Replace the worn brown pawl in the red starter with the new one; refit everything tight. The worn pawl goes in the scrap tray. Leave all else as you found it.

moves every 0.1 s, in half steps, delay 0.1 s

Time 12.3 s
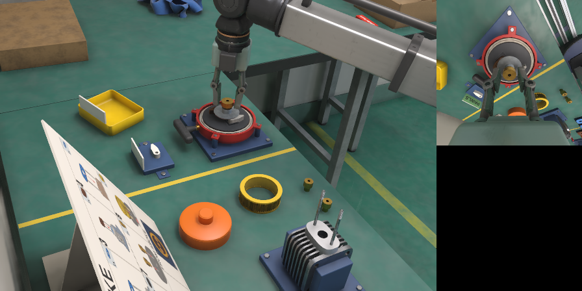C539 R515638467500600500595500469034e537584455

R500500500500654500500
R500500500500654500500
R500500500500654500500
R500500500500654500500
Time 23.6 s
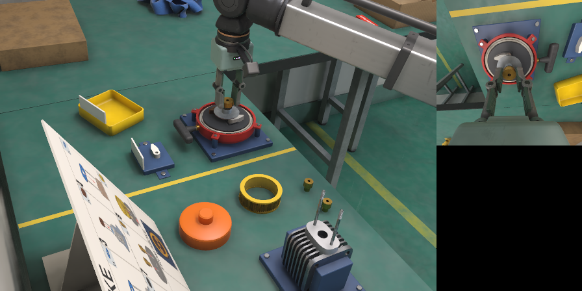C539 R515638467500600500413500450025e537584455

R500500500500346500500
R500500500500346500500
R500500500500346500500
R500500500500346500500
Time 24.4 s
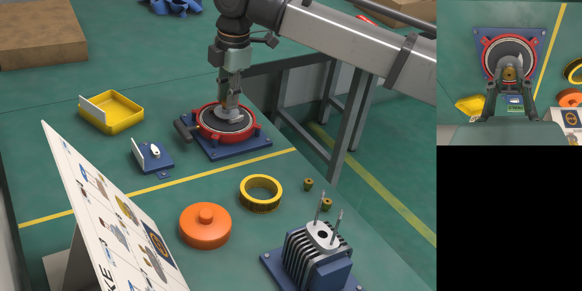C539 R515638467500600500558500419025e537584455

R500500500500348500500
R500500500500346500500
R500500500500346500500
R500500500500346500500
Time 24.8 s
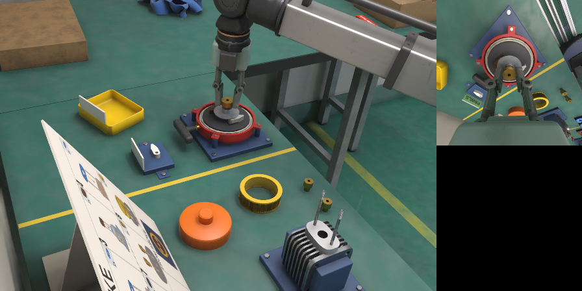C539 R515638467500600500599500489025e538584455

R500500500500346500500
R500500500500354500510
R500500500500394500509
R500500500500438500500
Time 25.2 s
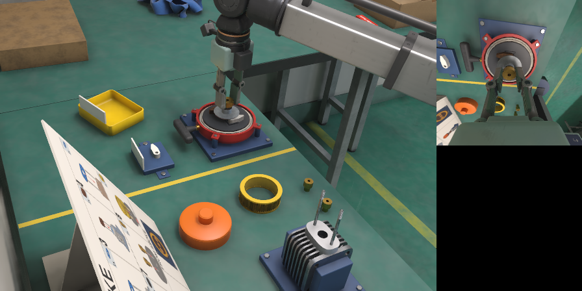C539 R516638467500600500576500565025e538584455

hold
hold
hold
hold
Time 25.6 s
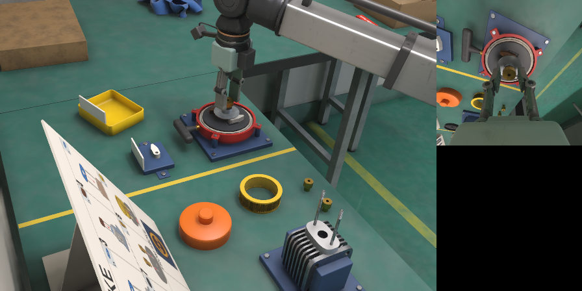C539 R516638467500600500563500578034e538584455

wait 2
R500500500500548500500
R500500500500594500500
R500500500500632500500
R500500500500646500500
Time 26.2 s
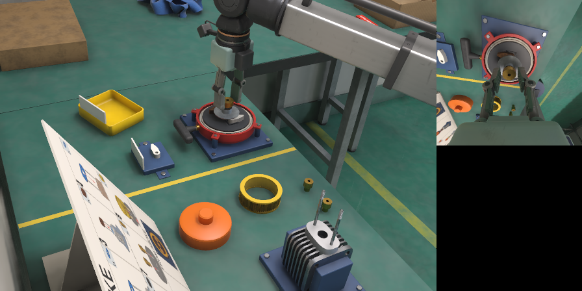C539 R516638467500600500582500557034e538584455

R500500500500652500500
R500500500500654500500
R500500500500654500500
R500500500500652500500
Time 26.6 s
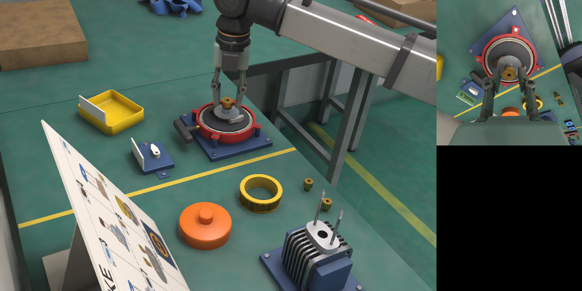C539 R516638467500600500598500479034e538584455

R500500500500652500500
R500500500500652500500
R500500500500654500500
R500500500500654500500
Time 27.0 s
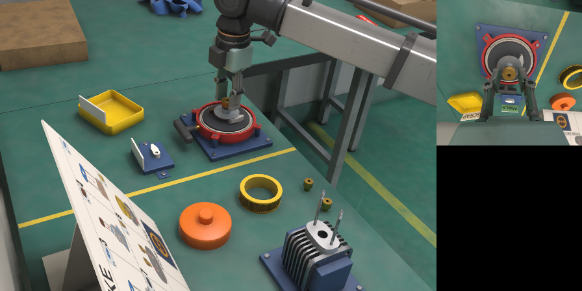C539 R516638467500600500550500413034e538584455

R500500500500654500500
R500500500500654500500
R500500500500654500500
R500500500500654500500
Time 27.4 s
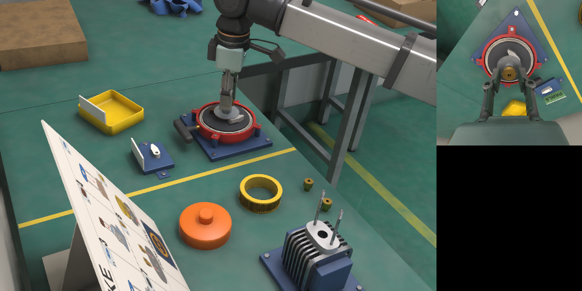C539 R516638467500600500469500405034e538584455

R500500500500652500500
R500500500500652500500
R500500500500652500500
R500500500500654500500
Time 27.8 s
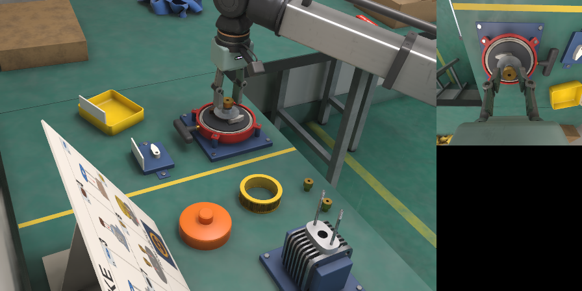C539 R516638467500600500409500459034e537584455

R500500500500654500500
R500500500500654500500
R500500500500654500500
R500500500500654500500
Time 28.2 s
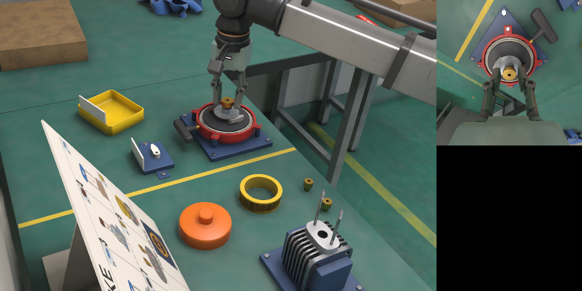C539 R516638467500600500409500541034e537584455

R500500500501654502500
R500500500501652502500
R500500500500652500500
R500500500500646500500
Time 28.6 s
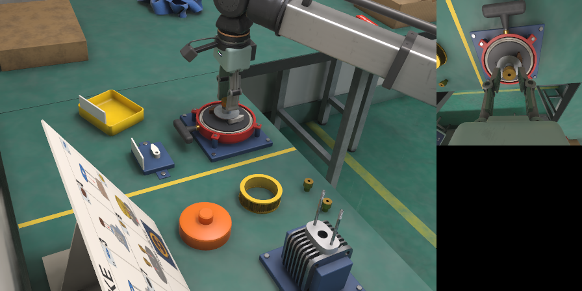C539 R516638467500600500469500595034e538584455

R500500500500608500500
hold
hold
R500500500500506500466
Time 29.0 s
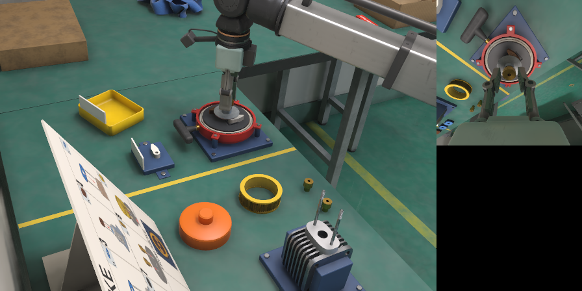C539 R516638467500600500525500597034e538584455

hold
hold
hold
hold
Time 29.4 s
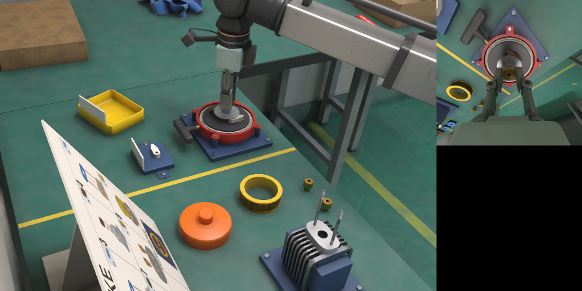C539 R516638467500600500526500596025e538584455

hold
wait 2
R500500500500454500500
R500500500500408500500
R500500500500368500500
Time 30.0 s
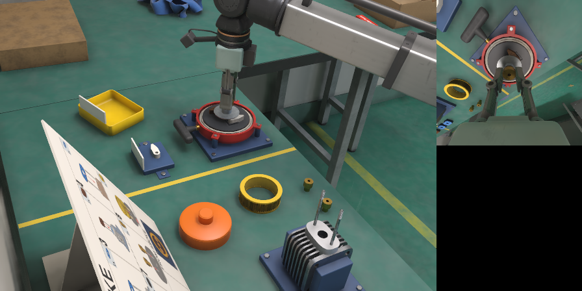C539 R516638467500600500516500599024e538584455

R500500500500354500500
R500500500500348500500
R500500500500348500500
R500500500500346500500
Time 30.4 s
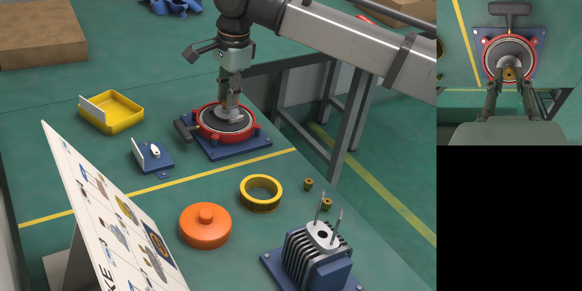C539 R516638467500600500442500581024e538584455

R500500500500346500500
R500500500500346500500
R500500500500346500500
R500500500500346500500
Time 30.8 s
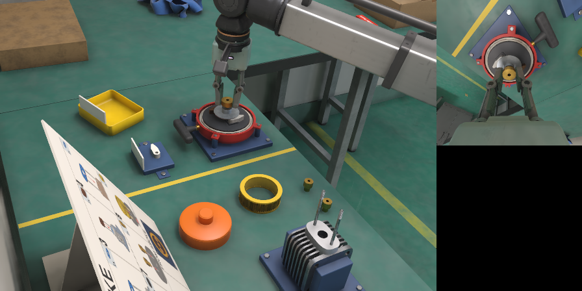C539 R516638467500600500401500511024e537584455

R500500500500346500500
R500500500500346500500
R500500500500348500500
R500500500500348500500
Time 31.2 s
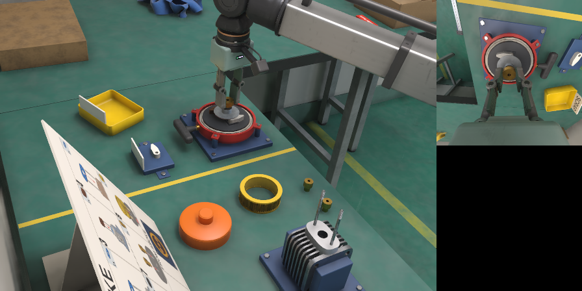C539 R515638467500600500425500433024e537584455

R500500500500348500500
R500500500500346500500
R500500500500346500500
R500500500500346500500
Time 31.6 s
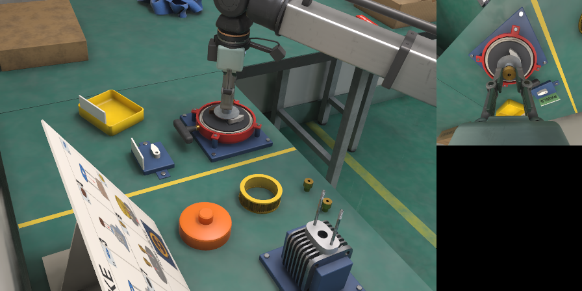C539 R515637467500600500499500400024e538584455

R500500500500346500500
R500500500500346500500
R500500500500346500500
R500500500500346500500
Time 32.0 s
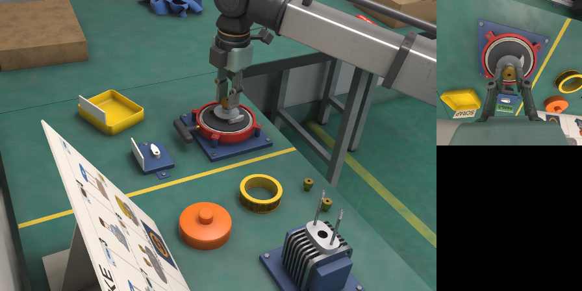C539 R515637467500600500574500433024e538584455

R501500502500346500500
R501500502500346500500
R500500500500348500500
R500500500500348500500
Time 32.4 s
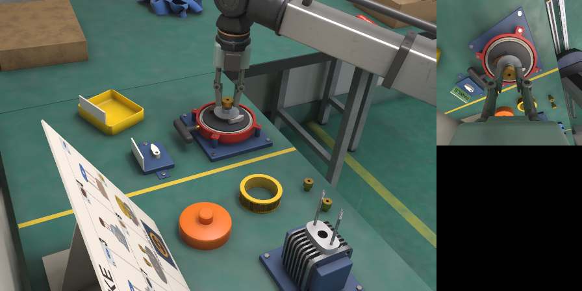C539 R516637467500600500600500510024e538584456

R500500500500354500510
R500500500500392500500
hold
hold
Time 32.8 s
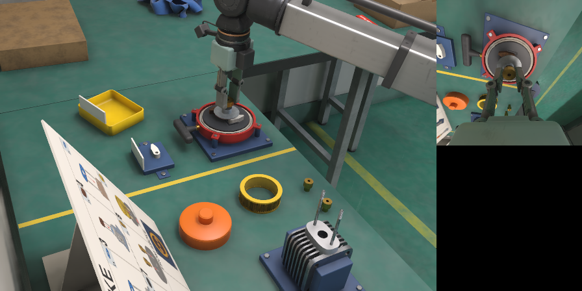C539 R516637467500600500568500573031e538584456

hold
R500500500500498500500
hold
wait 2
R500500500500546500500
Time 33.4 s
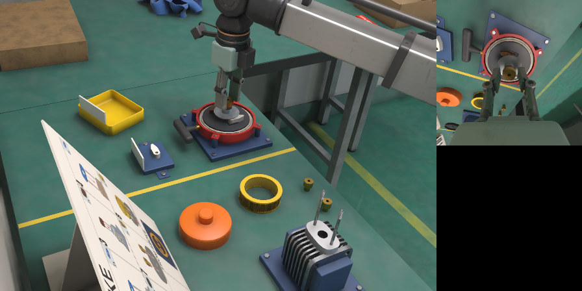C539 R516637467500600500563500577035e537584456

R500500500500594500500
R500500500500632500500
R500500500500646500500
R500500500500652500500
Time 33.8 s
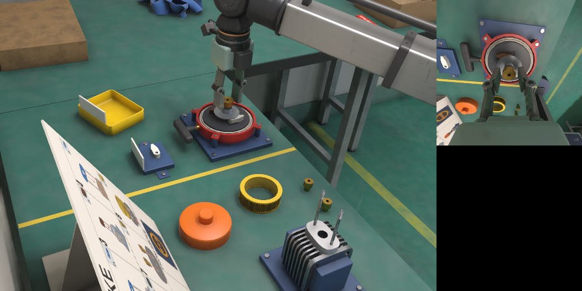C539 R516637467500600500587500549035e538584456

R500500500500654500500
R500500500500654500500
R500500500500652500500
R500500500500652500500
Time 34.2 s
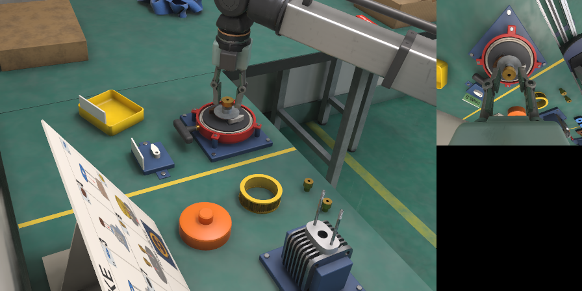C539 R516637467500600500595500468035e538584456

R500500500500652500500
R500500500500654500500
R500500500499654498500
R500500500499654498500
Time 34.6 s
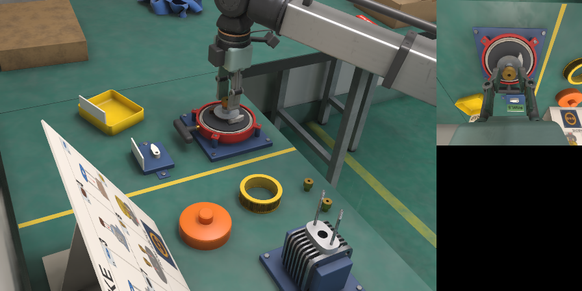C539 R516637467500600500541500409035e538584455

R500500500500654500500
R500500500500654500500
R500500500500654500500
R500500500500652500500
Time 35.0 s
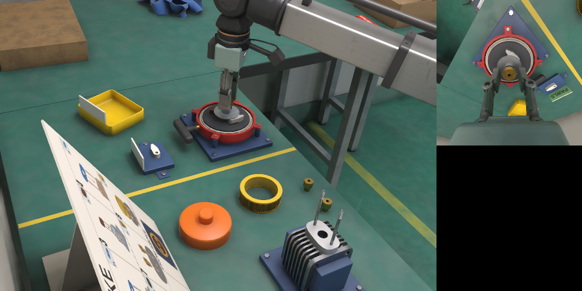C539 R516637467500600500459500409035e538584455

R500500500500652500500
R500500500500652500500
R500500500500654500500
R500500500500654500500
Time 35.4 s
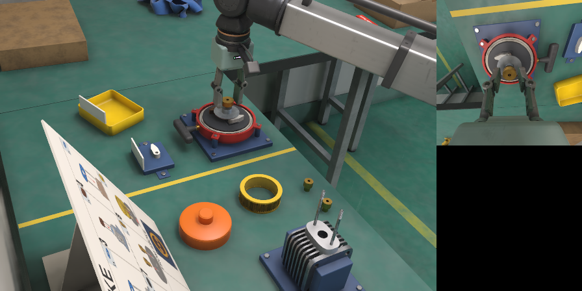C539 R516637467500600500405500469035e538584455

R500500500500654500500
R500500500500654500500
R500500500500654500500
R500500500500654500500
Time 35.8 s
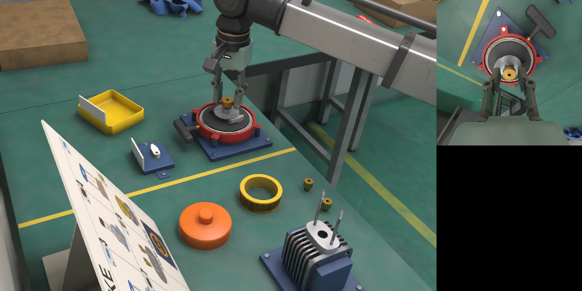C539 R516637467500600500414500550035e537584455

R500500500500646500500
R500500500500606500500
R500500500500560500500
hold
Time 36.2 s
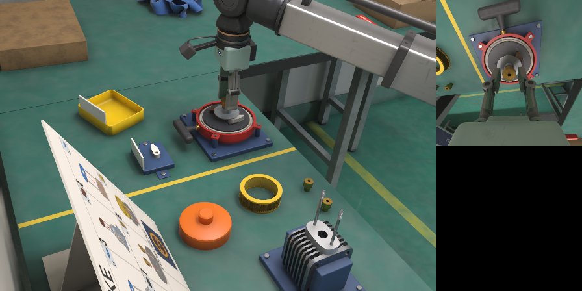C539 R516637467500600500475500597035e537584456

R500500500500508500466
hold
hold
hold
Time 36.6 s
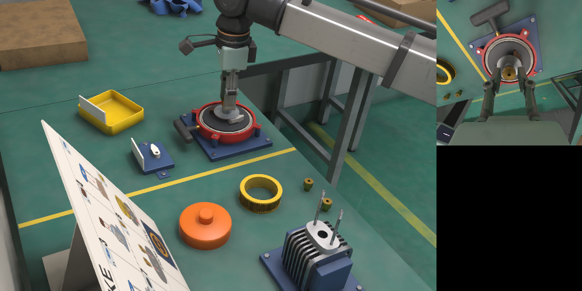C539 R516637467500600500485500599027e537584456

hold
hold
R500500500500456500500
R500498500500412500500
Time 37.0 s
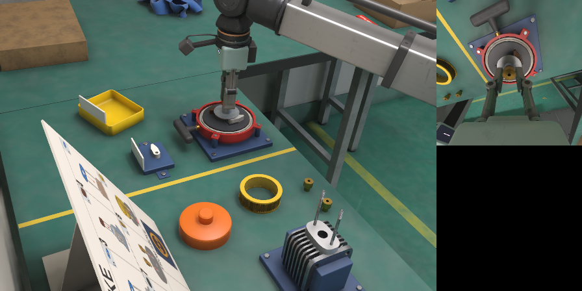C539 R516637467500600500485500599025e537584456

R500498500500376500500
R500496500500364500500
R500496500500360500500
R500496500500358500500
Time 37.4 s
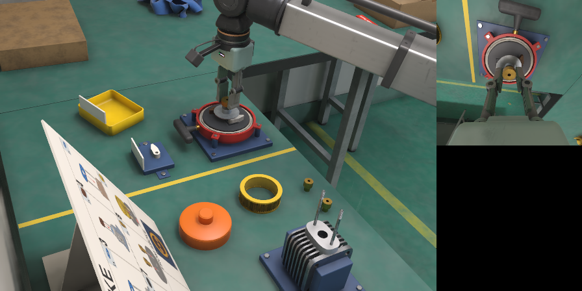C539 R516637467500600500429500571025e537584456

R500496500500358500500
R500496500500356500500
R500496500500356500500
R500496500500358500500
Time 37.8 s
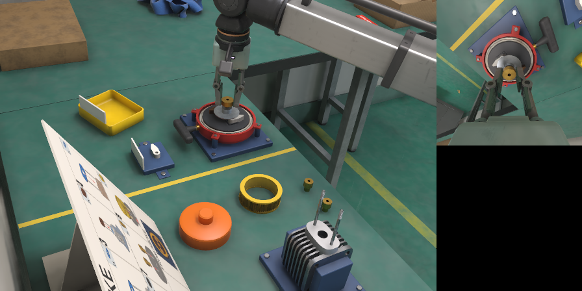C539 R515637467500600500400500501025e537584455

R500496500500358500500
R500496500500358500500
R500496500500356500500
R500496500500356500500
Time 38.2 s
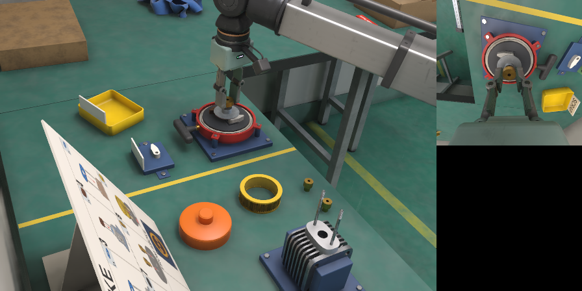C539 R515637467500600500428500430025e537584455

R500496500500358500500
R500496500500358500500
R500496500500358500500
R500496500500358500500
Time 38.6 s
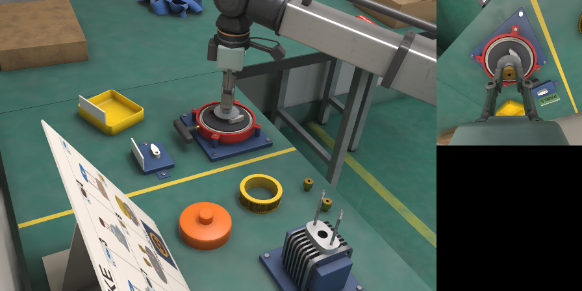C539 R515637467500600500498500400025e538584455

R500496500500358500500
R500500500500358500500
R500502500500356500500
R502500499500356500500
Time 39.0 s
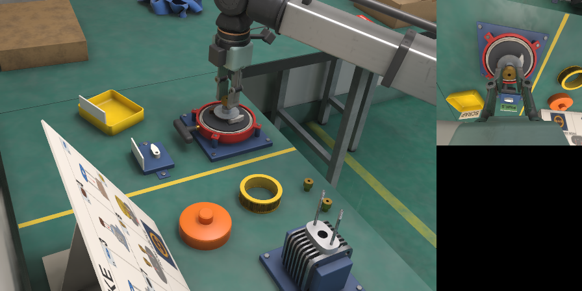C539 R515637467500600500568500427025e538583455

R500500500500356500500
R500500500500358500500
R500500500500358500500
R500500500500366500500
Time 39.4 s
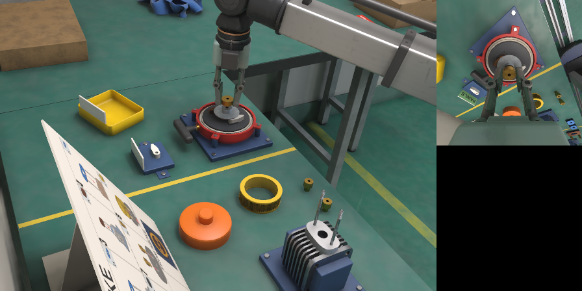C539 R515637467500600500600500497025e538584455

R500500500500400500500
hold
hold
hold
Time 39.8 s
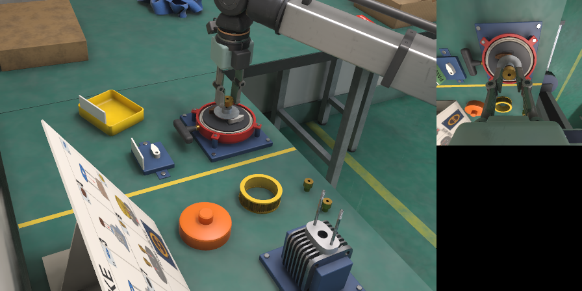C539 R515637467500600500588500547025e537584456

hold
hold
R500498500500500500510
R500498500500500500509
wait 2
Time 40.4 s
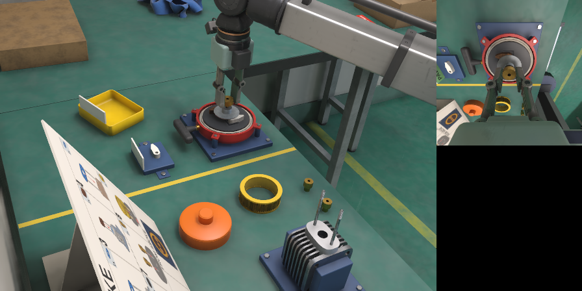C539 R515637467500600500588500548025e537584456

hold
hold
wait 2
R500502500500546500500
R500502500500592500500
